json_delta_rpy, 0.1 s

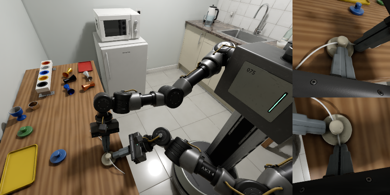R 755 -128 20, 15 46 -88, 99 -1 17, 1. L 724 -78 26, 89 -21 -40, -23 -97 0, 0. Camera 746 205 595, -34 -66 -67, -91 41 5

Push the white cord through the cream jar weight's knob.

{"right": {"grip": 0.11}}
